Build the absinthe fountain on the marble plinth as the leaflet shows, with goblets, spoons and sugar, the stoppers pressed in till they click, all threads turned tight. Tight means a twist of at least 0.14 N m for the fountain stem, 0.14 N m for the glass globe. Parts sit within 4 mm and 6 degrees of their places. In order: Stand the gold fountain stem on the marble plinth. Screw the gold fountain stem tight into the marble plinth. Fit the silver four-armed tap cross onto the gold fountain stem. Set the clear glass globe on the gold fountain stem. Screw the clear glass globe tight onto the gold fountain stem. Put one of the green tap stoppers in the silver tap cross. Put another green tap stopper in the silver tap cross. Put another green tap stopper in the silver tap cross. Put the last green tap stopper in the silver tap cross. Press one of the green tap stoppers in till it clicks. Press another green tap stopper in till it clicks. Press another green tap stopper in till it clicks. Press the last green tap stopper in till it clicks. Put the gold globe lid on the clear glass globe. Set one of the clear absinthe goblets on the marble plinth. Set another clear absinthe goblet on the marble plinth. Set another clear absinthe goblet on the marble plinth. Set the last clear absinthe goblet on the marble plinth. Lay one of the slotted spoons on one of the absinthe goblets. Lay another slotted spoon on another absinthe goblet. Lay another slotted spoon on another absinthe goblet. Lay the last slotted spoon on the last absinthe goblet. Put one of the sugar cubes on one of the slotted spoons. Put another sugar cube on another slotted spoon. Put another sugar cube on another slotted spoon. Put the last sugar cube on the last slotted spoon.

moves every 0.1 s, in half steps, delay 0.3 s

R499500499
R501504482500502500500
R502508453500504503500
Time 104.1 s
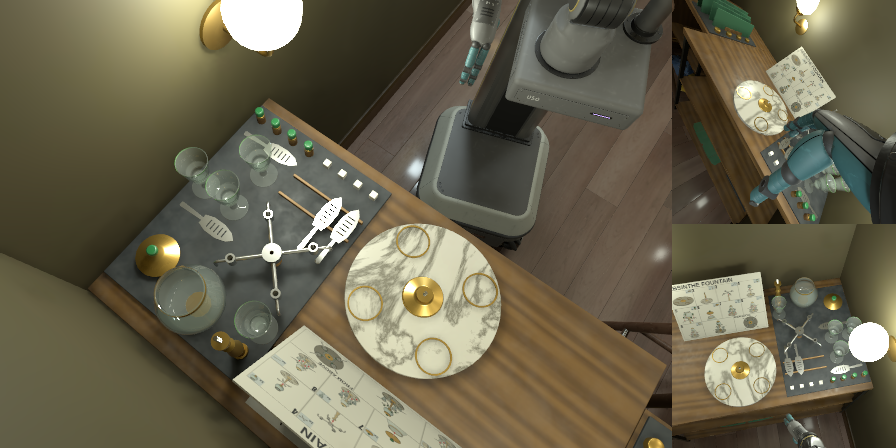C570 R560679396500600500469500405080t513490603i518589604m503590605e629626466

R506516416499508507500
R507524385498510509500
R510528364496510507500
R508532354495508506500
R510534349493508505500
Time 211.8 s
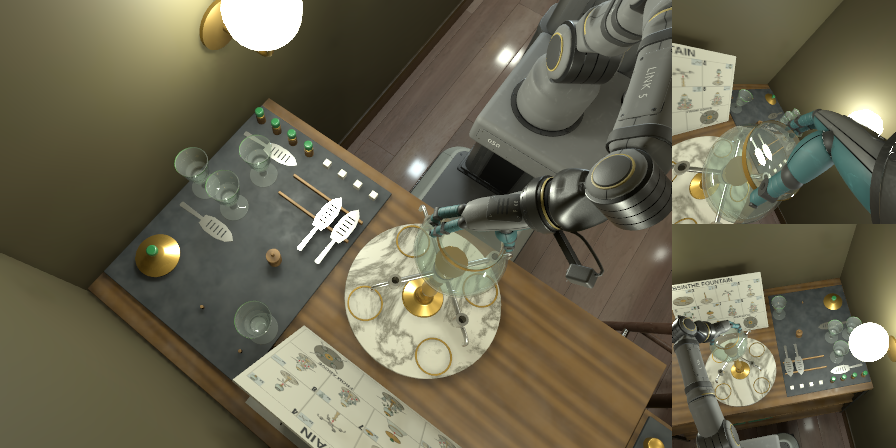C570 R542652301501600499406501535080t512487602i517589604m503587605e601609368

hold
hold
hold
hold
R497500500t501506502i500495502m501496501
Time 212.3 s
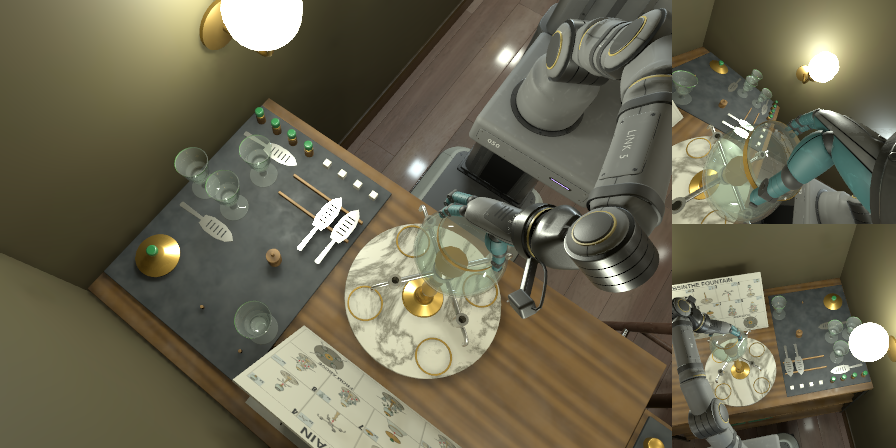C570 R542652301500600500438500578080t513489603i517589603m503588605e596620350

R497500500501498501500t500501500i500499500m500499500
Rt500499500i500501500m500501500
R499500499500496500500t500499500i500502499m500502500
R497500500500496500500t500499500i500502499m500502500
R497500500500488500500t500499499i500502498m500503499
R497500500500456500500t500494497i500508495m500506497
R500500500500416500500t500492496i500509495m501507496
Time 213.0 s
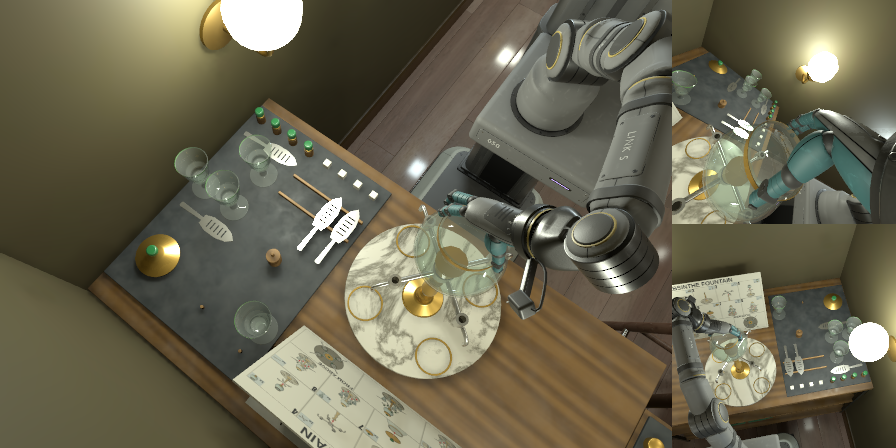C570 R542652301500600500438500579080t513487602i517591603m503589605e596621350

R501498501500386500500t500495497i501506497
R503498500500372500500i501501499
R503500500500366500500t500501500i501498501
R503500500500366500500i500497502
R503500500499366501500
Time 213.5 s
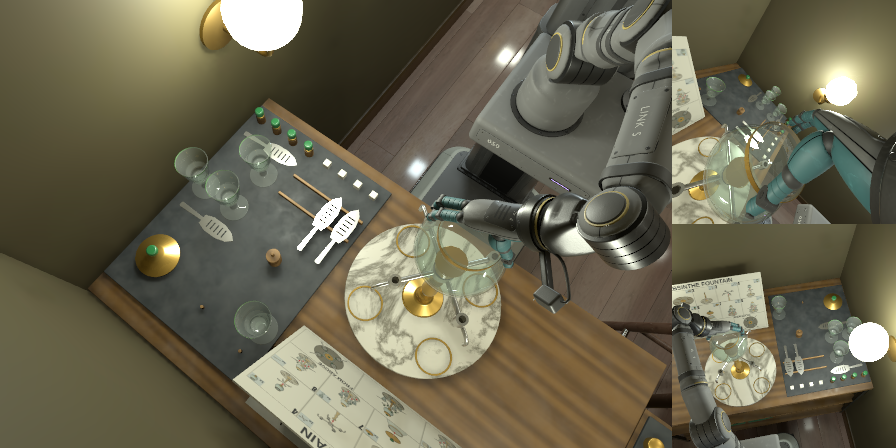C570 R542652300500600500414500551080t513480599i517600598m503597601e600613360

R503498500499366501500i500499501
R501498501497366500500
R499498501497366500500
R496496502497366500500
R494496500496366502500
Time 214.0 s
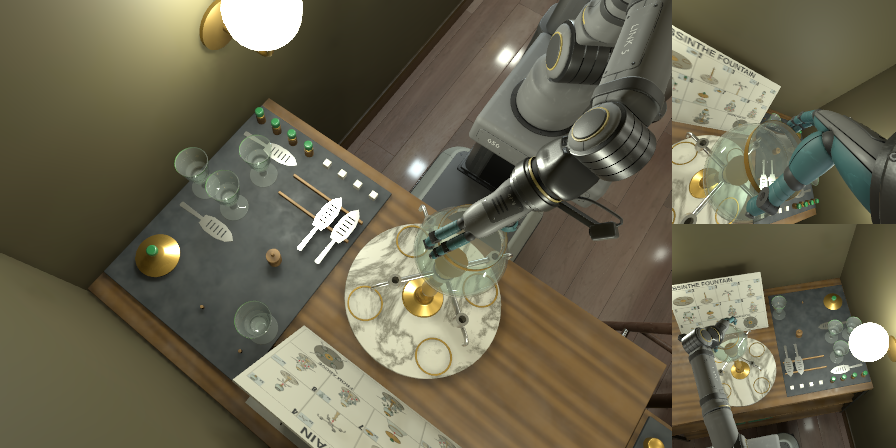C570 R543652300501600501408501461080t513481599i518597599m503598601e601605383

R496496499496364502500
R496496499494364500500
R497496497496362499500
R497496497496362499500t500502501i500497502m500497502e439542391
R499498499497362497500t500508504i500492505m500491505
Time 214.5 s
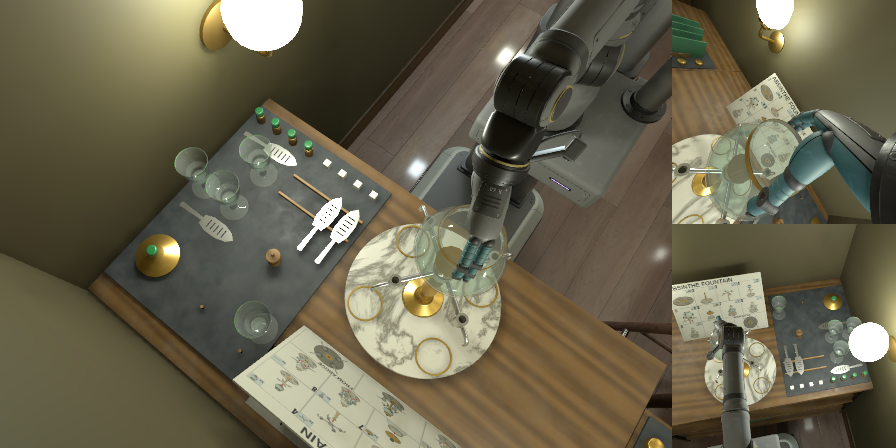C570 R543653301501600502475502403080t513481599i518597599m503598601e599605384

R499500501499370499500t500511505i500488505m500488504
R497502503499404499500t500510504i500486504m500487502
R497502503499442499500t500499500i500494502m500489501
Rt499504501i500502499m500500501
R497502503501488499500t499510503i499500500m500500501
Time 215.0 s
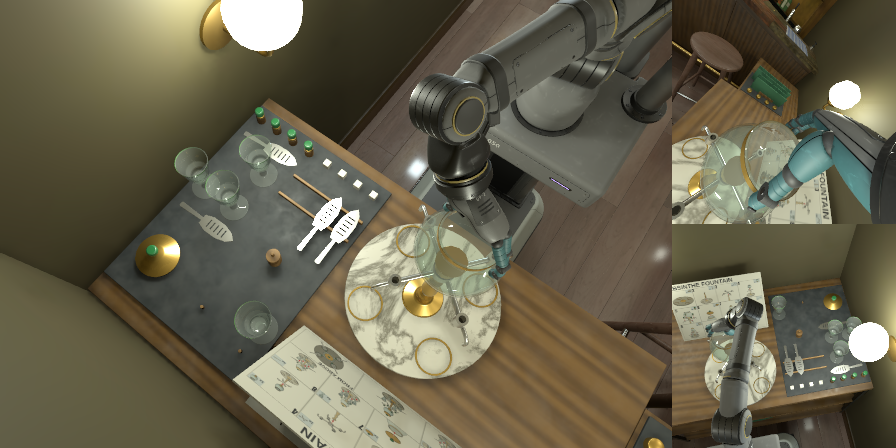C570 R543652301499600500563501423080t513487602i518590603m504590605e587613365

Rt499515504i499496501m500498500
R499502501501504499500t500514503i499493502m500495500
R499502499500540500500t500514503i500490503m500491500
R500502497500582500500t500515504i500489504
R500502497500616500500
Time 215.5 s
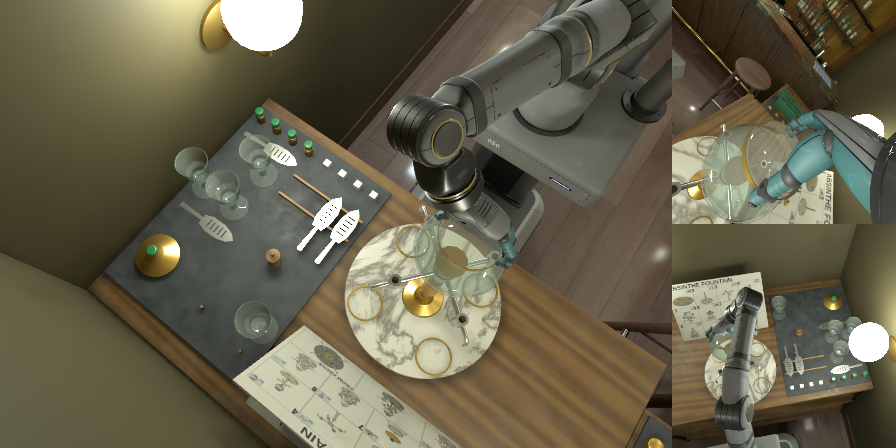C570 R543652301500600500581500442080t513489603i518590603m503588605e581618360

R499504499500630500500i499490503
R497504500500636500500
R497506500500636500500
R497506500500636500500
R499506499499634501500
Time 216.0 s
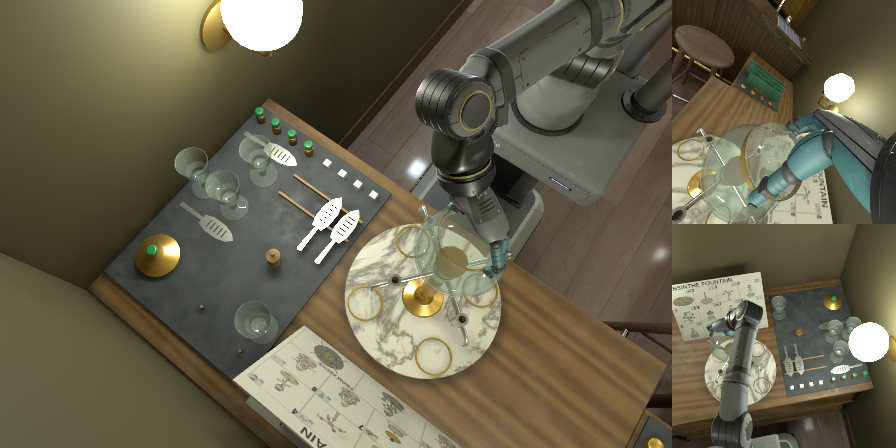C570 R543652301500600500549500413080t513487602i518588604m503586605e592609370

R497504497499632501500
R497504497497630503500
R497504497497632503500
R496504496500634503500t502516504i499490503m501492501
R494504497500638503500
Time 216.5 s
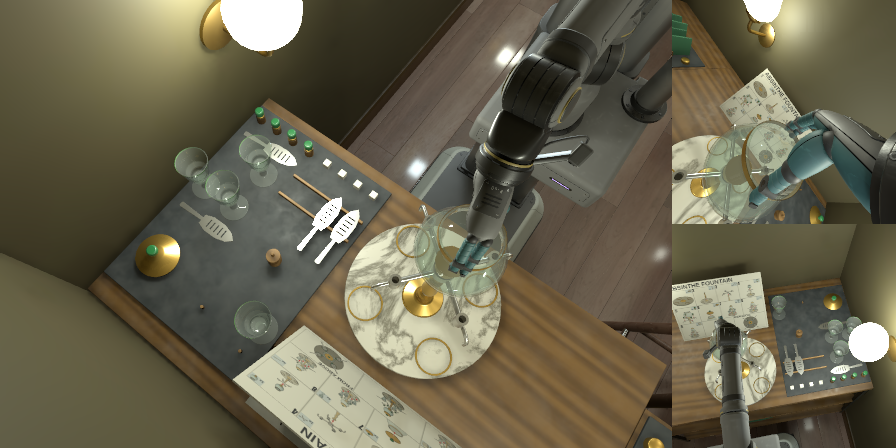C570 R543652301501600501450502413080t513488603i518590604m503587605e600605387

R494504497502640504500
R496504499502640504500
R496504499503640503500e502552367
R497504500501640501500
R499504499501636501500
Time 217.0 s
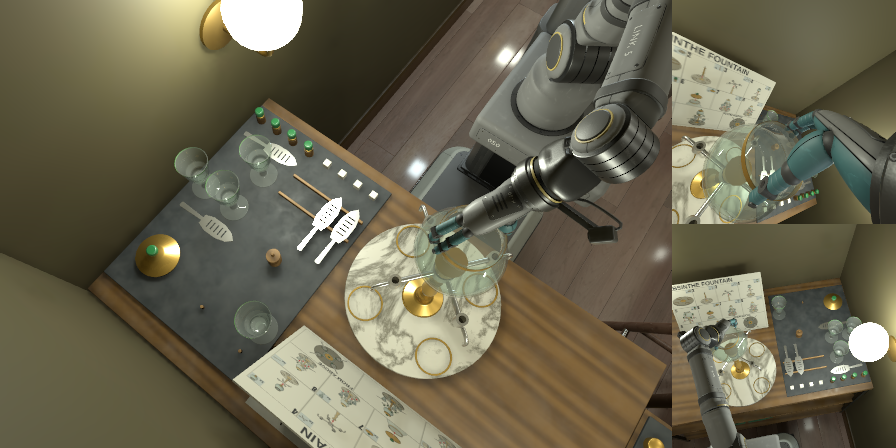C570 R542652301501600499401501487080t513488603i518589604m503587605e601606378

R499506499501604501500
R500506497503562500500
hold
hold
hold
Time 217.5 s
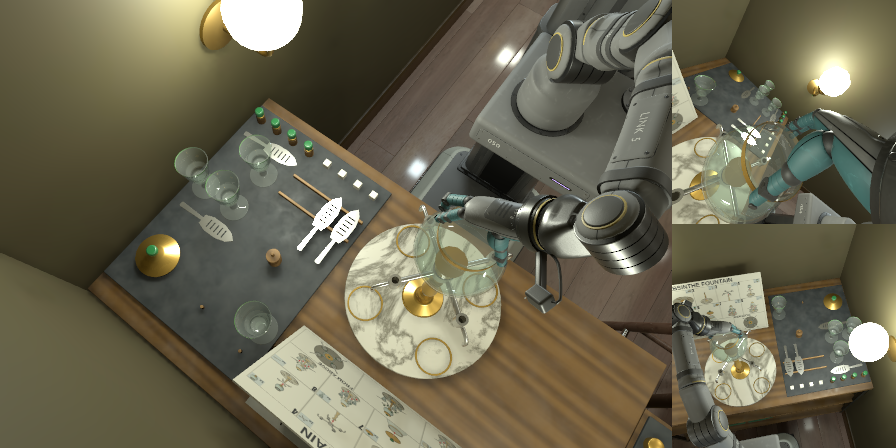C570 R542652301500600499430500571080t512487602i517588604m503586605e599618353

hold
Rt502510503i499495501m501496500
R499504499501498499500t500502500i500499500m500499500
Rt500499500i500501500m500501500
R500504497500496500500t500499499m500502500
R500504497500496500500t500498499i500502499m500502500
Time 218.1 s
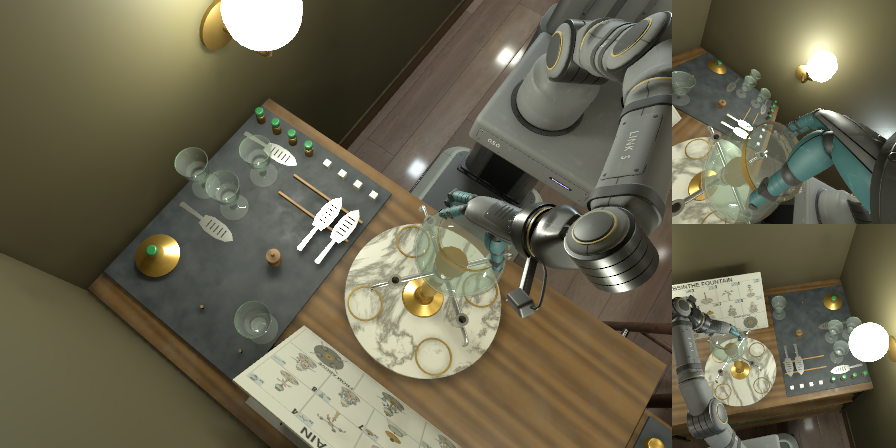C570 R542652301500600500439500579080t512487602i517589604m503587605e597621349

R500502497500488500500t500498499i500503499m500503500
R499500499500454500500t500494496i500508495m500509496
R499500499500416500500t500496498i501509494
R500498500500386500500i501506495m501506496
R501498501500372500500i501503498
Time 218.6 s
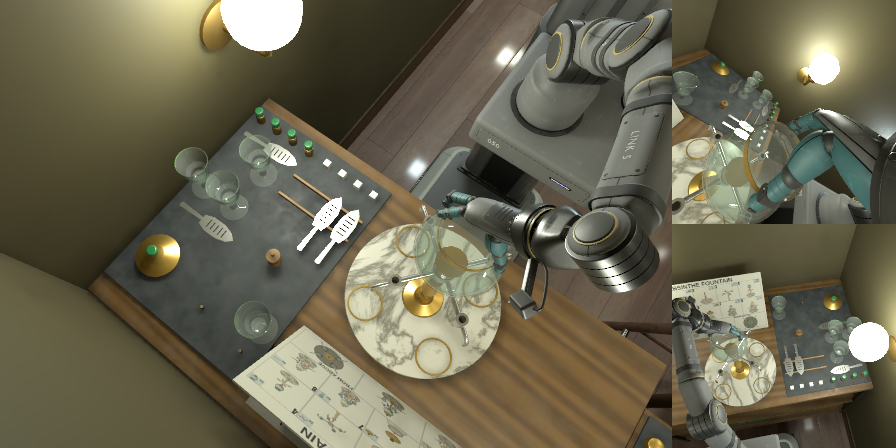C570 R542652301499600500437500577080t512485601i517591603m503589605e597620350

R503500500500366500500t501501500i500500499
R503500500500366500500
R503500500500366500500i500499500
R503500500500366500500
R501498501499366501500
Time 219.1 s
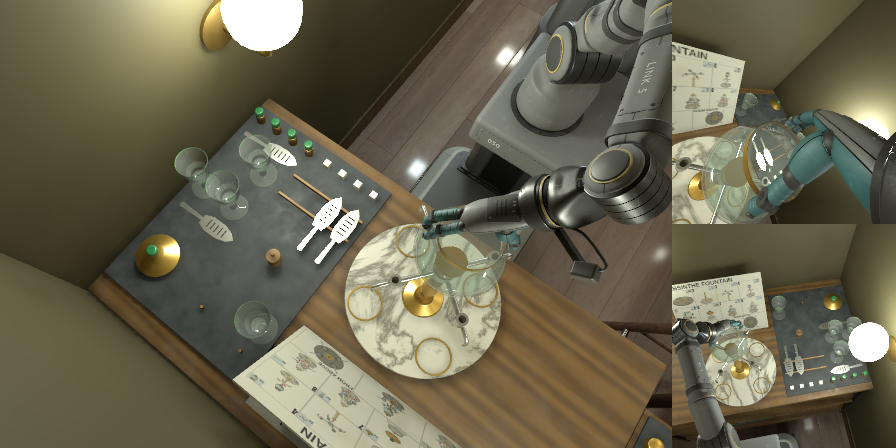C570 R542652300500600500400500507080t513481599i518598599m504598600e602608370

R499498501497366500500
R496496502497368500500
R494496500497370500500
R496496499496368502500
R497496497494366500500
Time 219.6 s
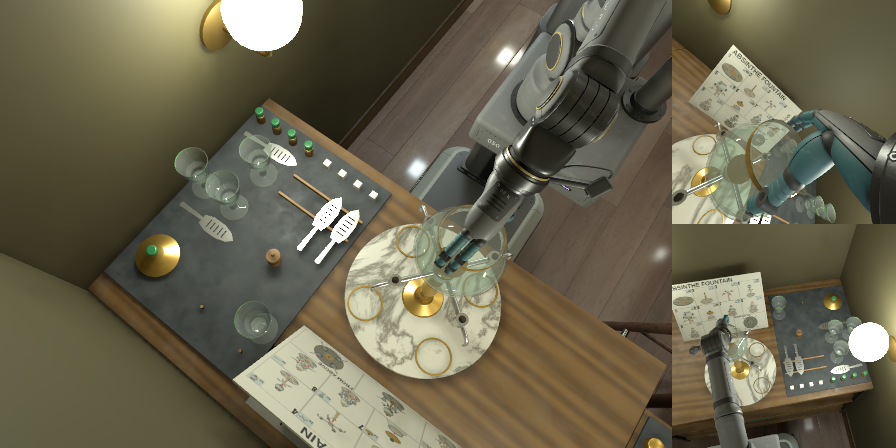C570 R543653301501600502435502424080t513482599i518597599m504598600e601605387

R497496497496364499500
R497496497496362499500t499501501i500499501m500499501
R497500500497362497500t499507504i500493504m500493504
R497502503497368497500t500511505i500489506m500489505
R497502503497400497500t500512504i500488504m500488503
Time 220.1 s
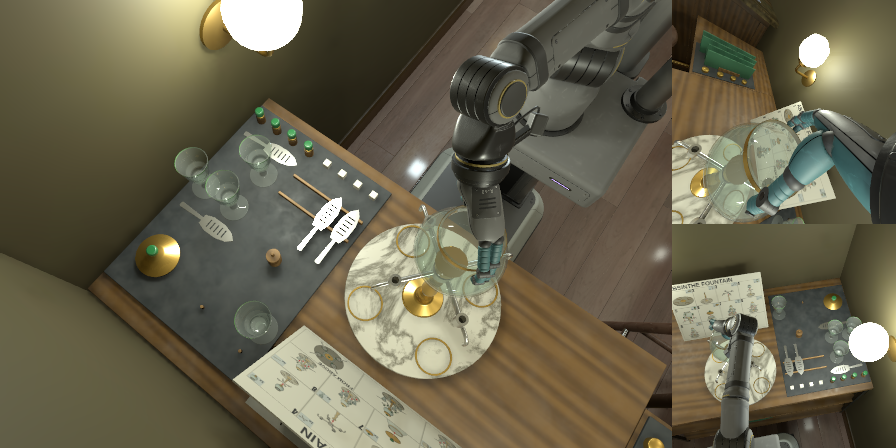C570 R543652301500600502510502401080t513482599i518597599m504598600e596607377

R497502503499440499500t500504501i500488502m500489501
R499502501501470499500t499501501i499501500m500499501
Rt499507502i499500500m500499501
R497502503501494499500t499513504i499497502m500498501
R499502501500502500500t500516504i500492503m500495501
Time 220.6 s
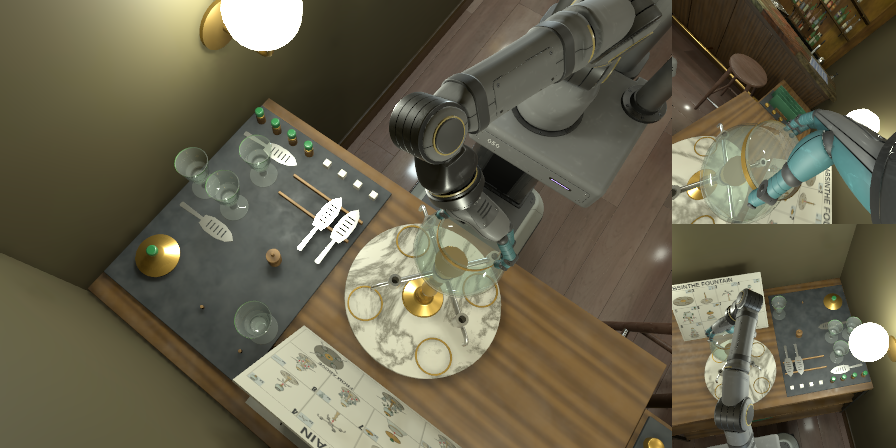C570 R543652301500600499579500439080t514486602i518587604m504587604e582617361

R499502499500536500500t500514504e531478517
R500504497500578500500
R500504497500614500500m500494500
R499504499500630500500
R499504499501636499500
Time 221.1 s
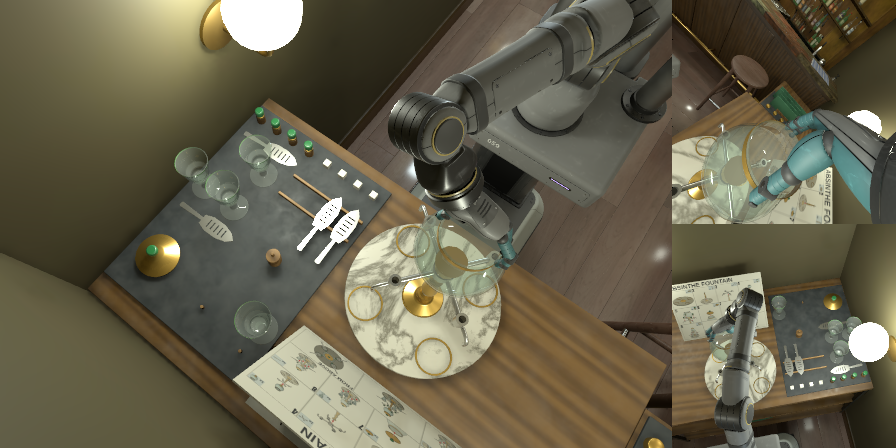C570 R543652301500600500576500435080t513488603i519590604m503588605e582617361

R499504499500638500500
R499504499500636500500
R499504499499634501500
R497504497499632501500
R497504494499630501500
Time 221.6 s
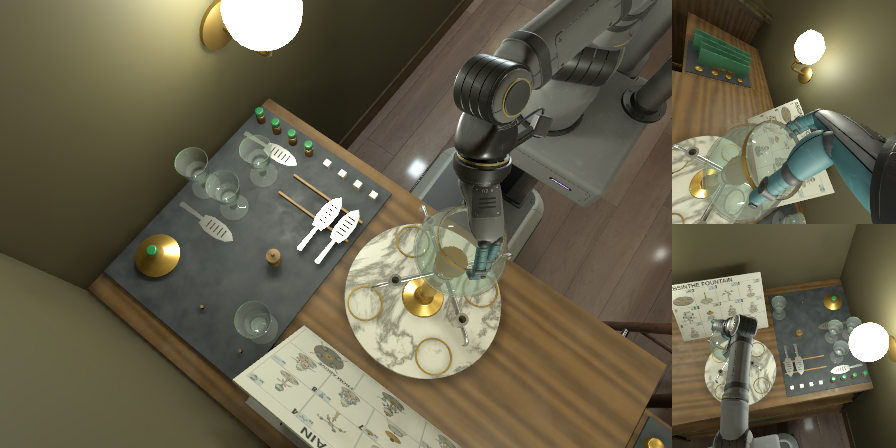C570 R543652301500600501496501400080t513488603i518590604m503588605e597606378

R497504494500632503500t502513503i498491502
R496502496500634503500
R494502497502638504500
R494502497502640504500
R494502497502640504500
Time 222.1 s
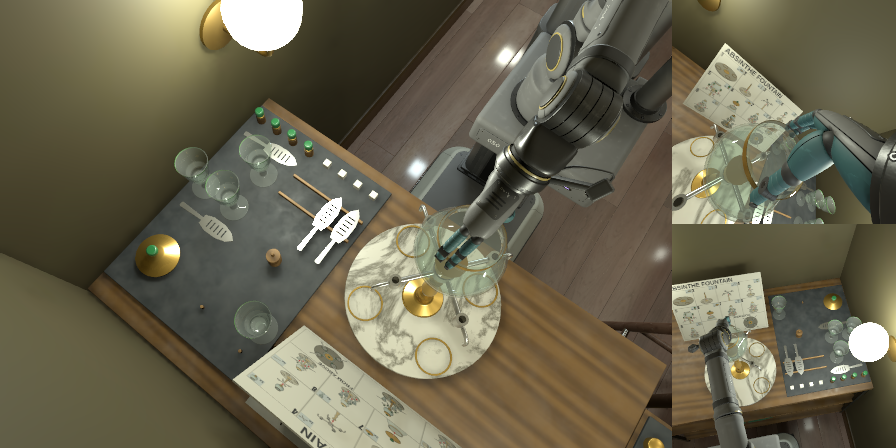C570 R543652301502600500419502442080t513489603i518590604m503588605e601605387

R496502499500640503500
R496502499501640501500
R496502502501638501500
R497502500501608501500
R497502500501566501500
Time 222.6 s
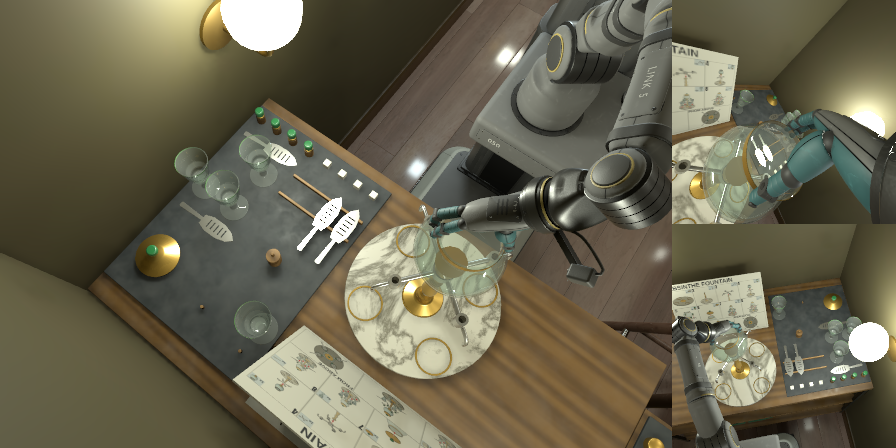C570 R542652301501600499403501523080t513488603i517588604m503588605e601609368

hold
hold
R499502499
hold
Rt501508503i500496502m501496501
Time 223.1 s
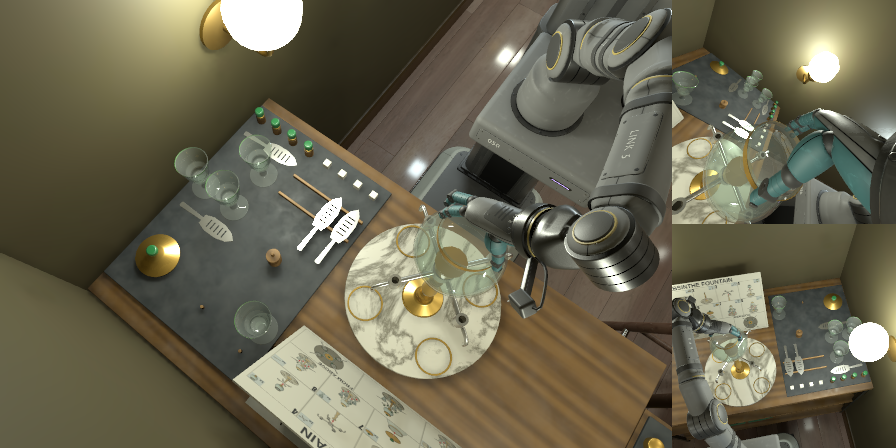C570 R542652301500600499438500579080t512488603i517589604m502588605e597620350

Rt500502500i500499500m500499500
R497502500501498499500t500499500i500500499m500501500
Rt500499500i500500499m500501500
R499502499501496499500t500498500i500501499m500502500
R499502499500496500500t501499500i500503498m500503500
R499502499500482500500t501495497i500508494m500507497
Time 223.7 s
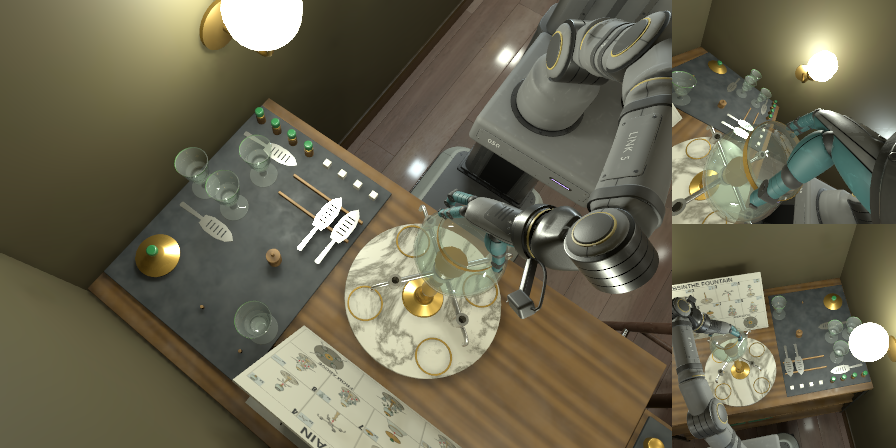C570 R542652301500600500439500579080t512487602i517591604m502589605e597621350

R499502499500446500500t501492495i501514490m501508496
R500500500500410500500t500495497i501511491
R501498501500382500500t500499499i501504497
R503498500500370500500i501498502
R503500500500366500500t500502500i500495504
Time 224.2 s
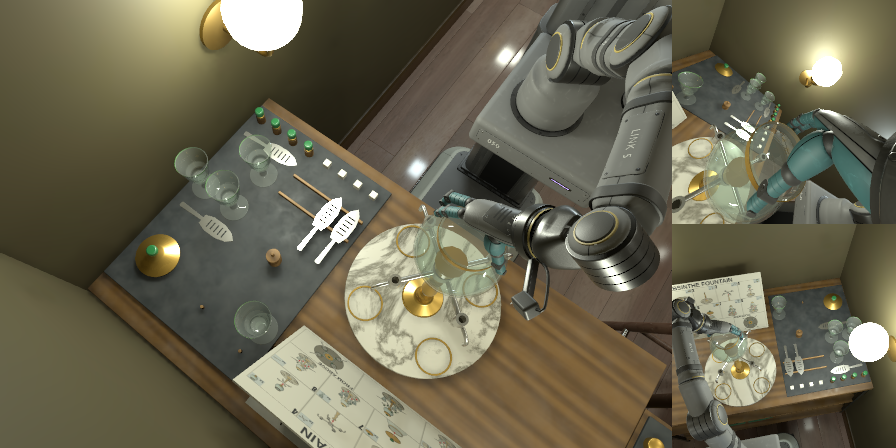C570 R542653300500600500431500572080t513481599i517597599m502595602e598619352

R503500500500366500500i500495504m500499500
R503500500500366500500
R501498501497366500500
R501498501497366500500
R499498501497366500500
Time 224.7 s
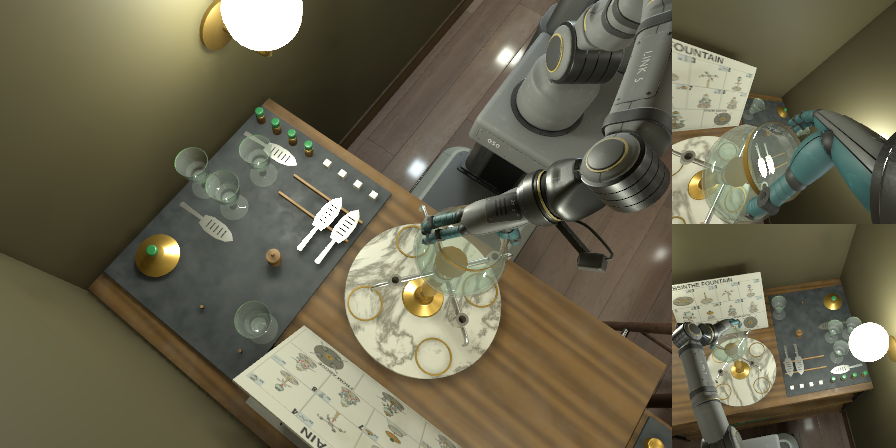C570 R542653300501600500400501494080t513481598i518599598m503598601e601607375

R496496502499368501500
R494496500496370502500
R496496499496368502500
R496496499494366500500
R497496497496364499500e455532395
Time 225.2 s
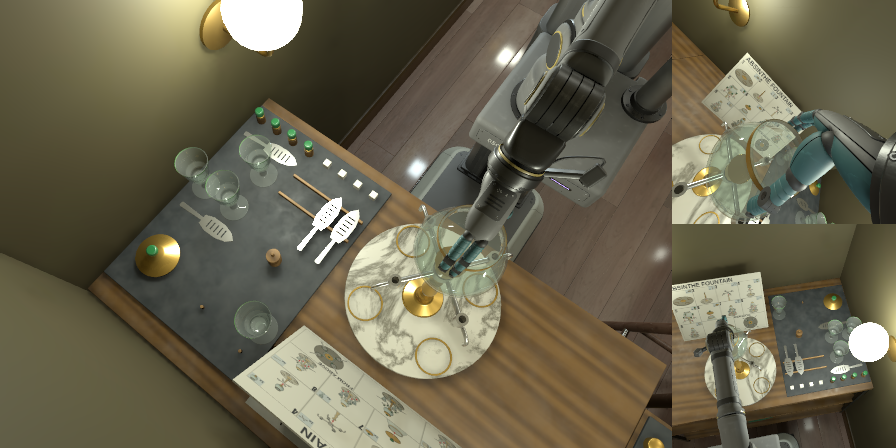C570 R543653301501600502445502416080t513481599i518597600m503597601e600605387

R499496499496362499500t500501501i500496502m500497502
R499498499496362499500t500507504i500491505m500491505
R499500501499372499500t500510505i500488505m500488504
R497502503500408497500t500509504i500487503m500488502
R497504503500446497500t499500500i500494502m500489501
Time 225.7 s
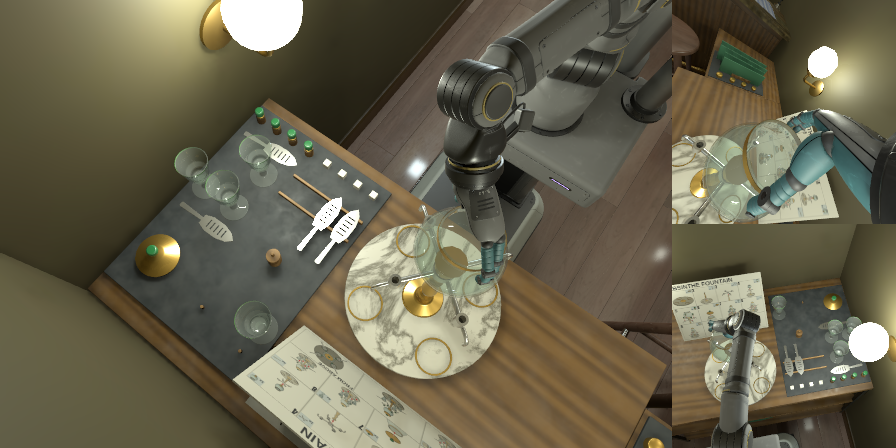C570 R543652301500600501532501405080t513481599i518596600m503597601e593609372

Rt500505501i500502499m500500501
R497502503500490500500t500511503i500500501m500500501
R497502503500494500500t500516504i500496501m500498500
R499502501501506499500i500492502m500494500
R500502500503544500500t500512503i500490502
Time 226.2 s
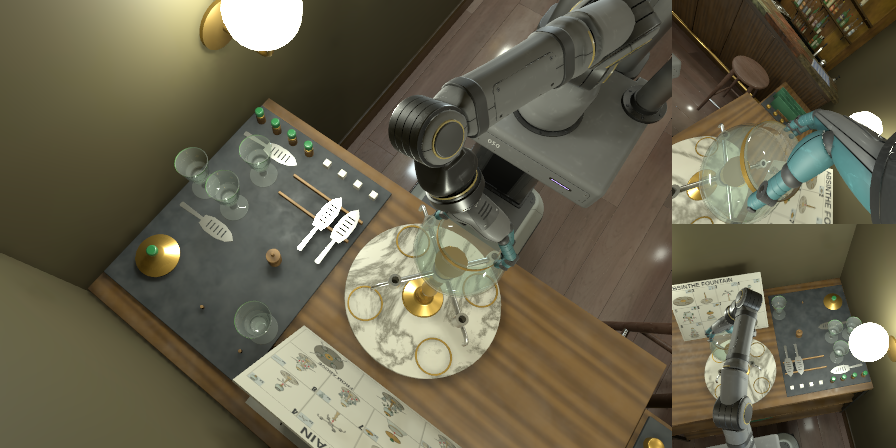C570 R543652301500600500580500440080t513485601i518588604m503586605e582618360

R499504499503586500500i499492502
R500504500501618501500i499493502m501496501
R499504501501632501500t501514504
R499504501500638500500
R497506500500638500500
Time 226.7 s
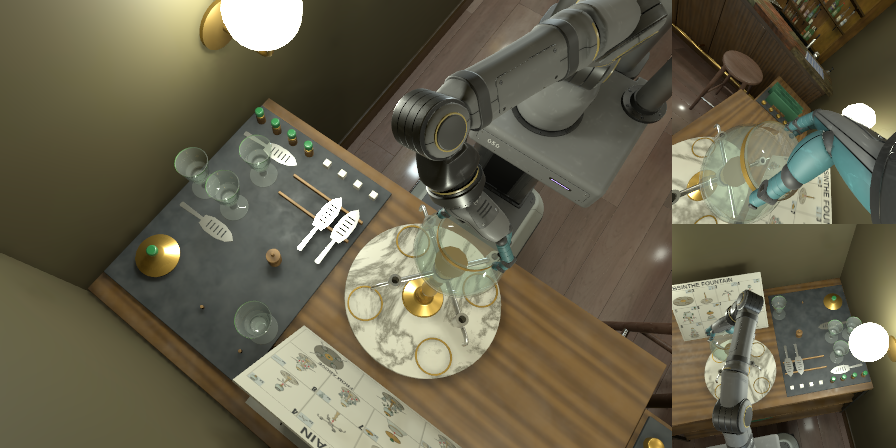C570 R543652301500600500569500428080t513487602i518589604m503586605e585615363

R497506500500636500500
R499506499499634501500t503514504
R499506499499632501500
R498504496500632503500
R498504496500634503500
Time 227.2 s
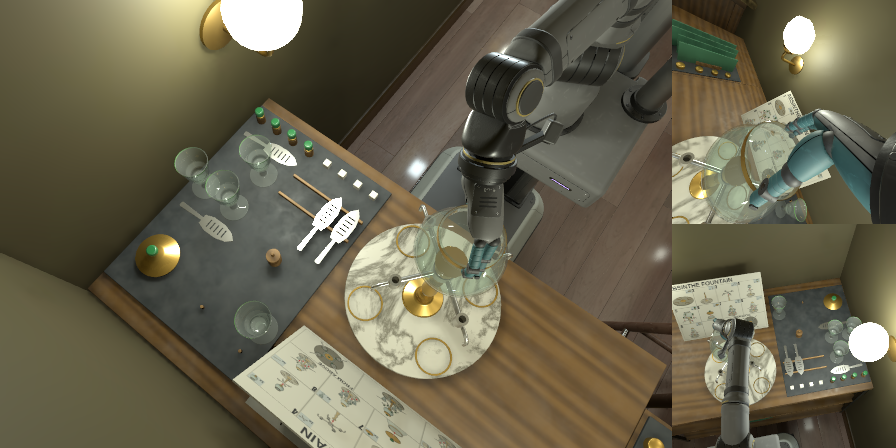C570 R543652301501600501483501401080t512487602i518590604m503587606e599605382

R497504494500636503500
R496504496499638504500
R496504496500640503500e513524393
R497504497502640504500
R497504497503640503500
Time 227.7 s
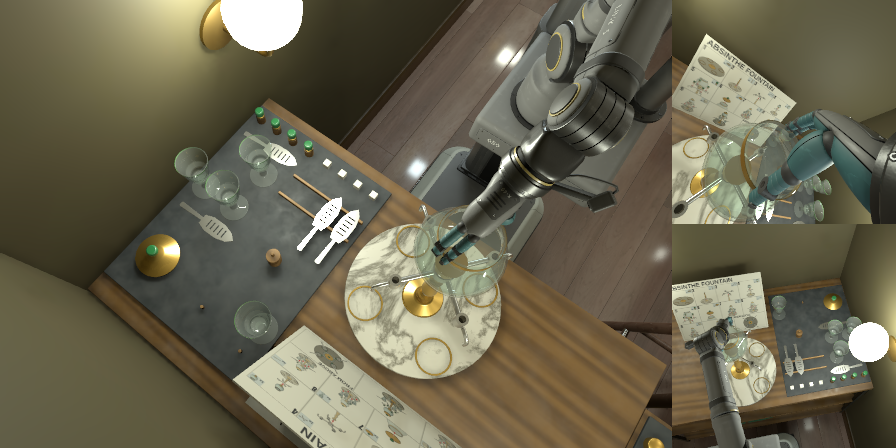C570 R543652301502600500412502453080t513488603i518590604m503587605e601605384

R497506497503640503500
R497506497501634501500
R500506497501600501500
R500506497501558501500
Rt505514504m500496500
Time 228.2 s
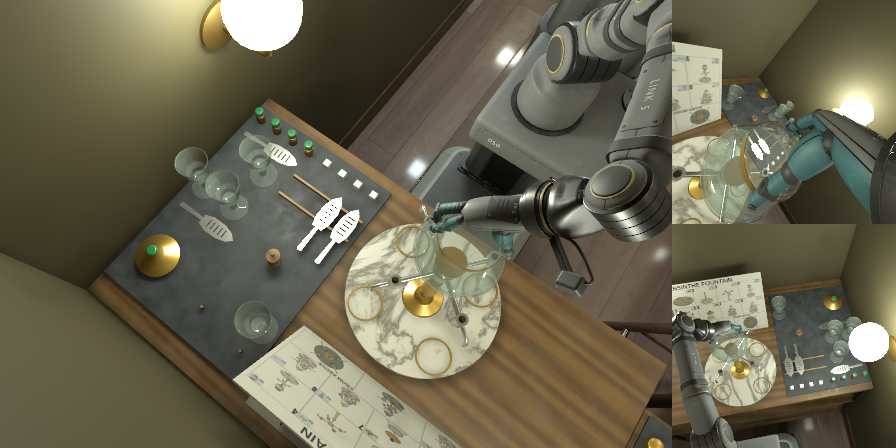C570 R542652301501600500411501545080t513487602i517589604m503587606e602612361

hold
hold
hold
Rt501508502i500496501m500498500
R496506496500498500500t500501500i500499500m500499500
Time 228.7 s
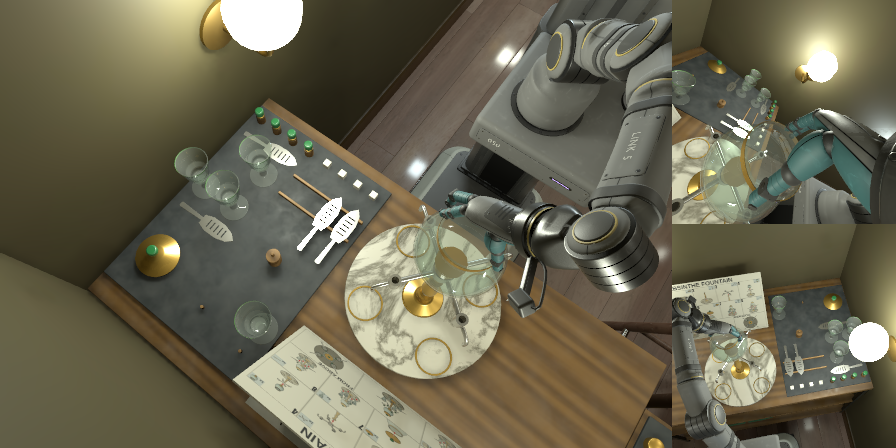C570 R542652301500600500439500579080t513487602i517589604m503587606e598621349

R496504496500496500500t500499500i500501500m500501500
R498504496t500499499i500502499m500502500
R498504496500496500500t501498499i501503499m500503500
R500502497500488500500t501497498i501503498m500503499
R499500499500454500500t500494497i501508495m501508496
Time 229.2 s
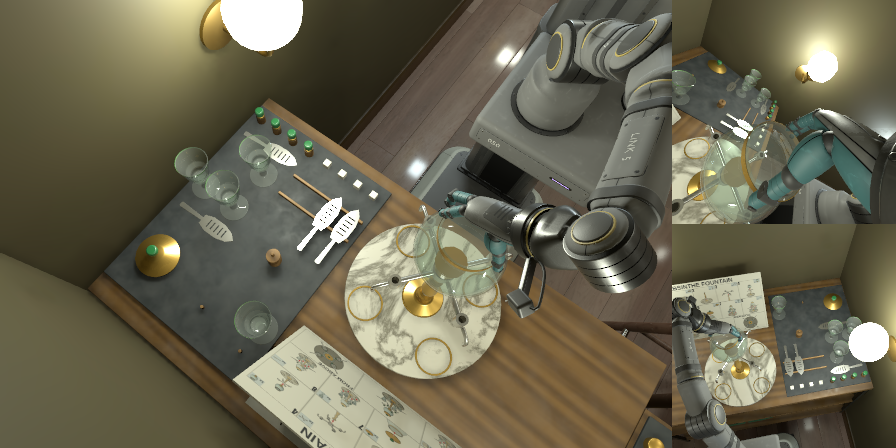C570 R542652301500600500438500579080t512485602i517590604m502588605e598621349

R500498500500416500500t500497498i501509494m501508496
R500498500500386500500i501508494
R501500501500372500500t500501500i500503497
R503500500500366500500i500499499
R503500500500366500500
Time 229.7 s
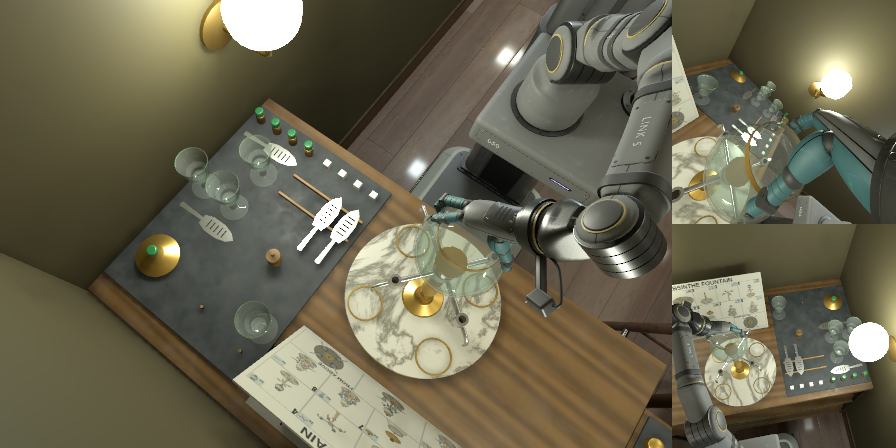C570 R542653301500600500419500558080t513480599i518596601m503596602e601617354

R504500498499366499500
R503500500497366500500
R500498500497368500500
R499498501497370500500
R496496502497372500500
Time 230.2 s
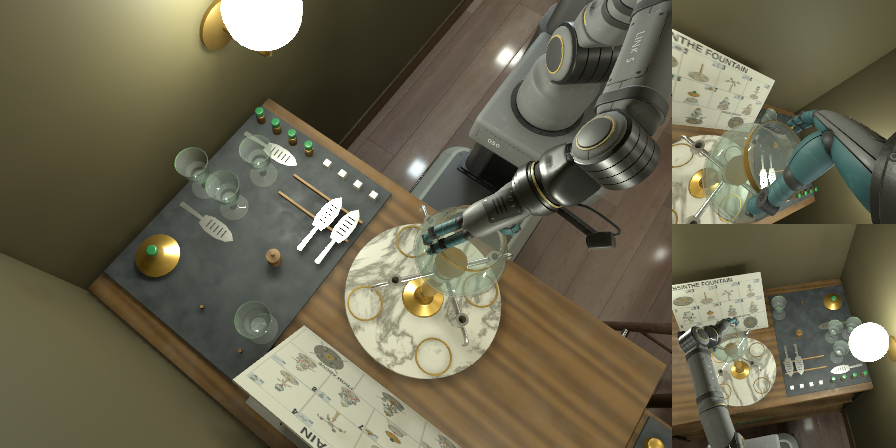C570 R543653300501600501405501470080t513481599i518597599m503598601e602606379

R496496502497372500500
R494496500496370502500
R496496499496366502500
R497496497494364500500
R497496497496362499500t500501500m501497501
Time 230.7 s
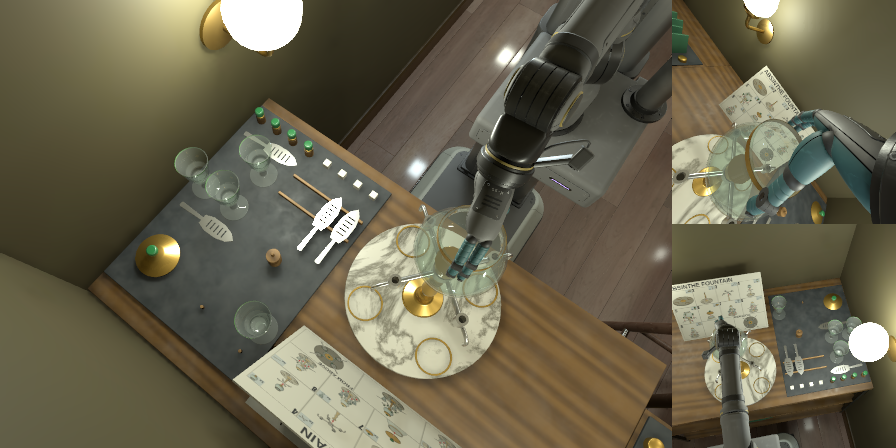C570 R543653301501600502464502407080t513481599i518597599m503598601e600605386

R499498499496362499500t500507504i500494504m501492504
R497500500497366497500t499511505i500490506m500487504
R497502503497396497500i500489506m500488503
R497504503500436497500t500502500i500487503m500489501
R499504504500468497500t499501500i500496501m500499500
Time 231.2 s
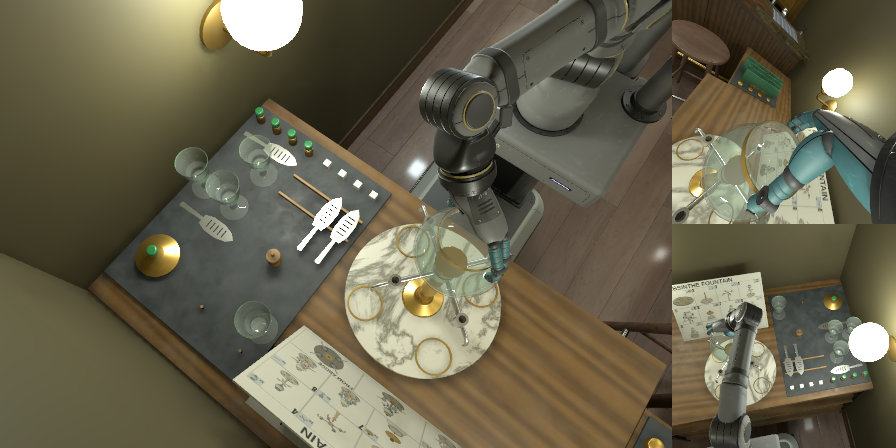C570 R543652301499600501545501411080t513483600i518596600m504595603e591610369

R497502503t500507502i500499500m500498500
R496502504500494500500t500514504i500499501m500498501
R497502503501498501500t501515504i500495502m501495501
R500502500501532501500t501512503i499492502m501494501e529482513
R501502499501574501500m501493501
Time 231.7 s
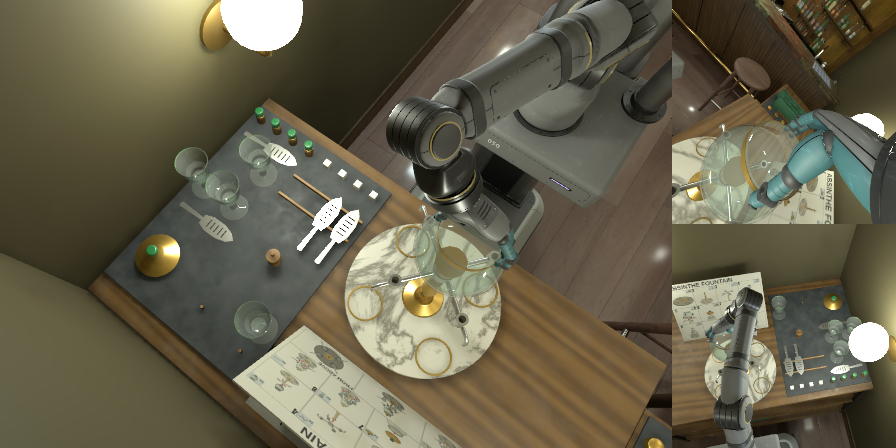C570 R543652301500600500581499441080t513487602i518588604m503587605e582618360

R501502499500612500500
R500502500500630500500i499494502
R500502500499636499500
R499504499499638499500
R499504499500636500500
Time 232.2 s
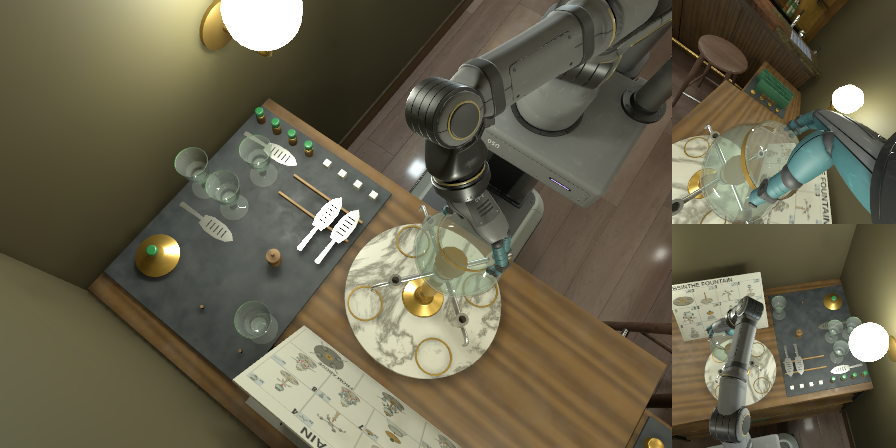C570 R543652301499600500560501420080t513488603i518588604m503587605e588613364

R499504499500634500500
R498504496499632501500
R500502494497632503500
R498502493497632503500i499491503
R497502494499634504500
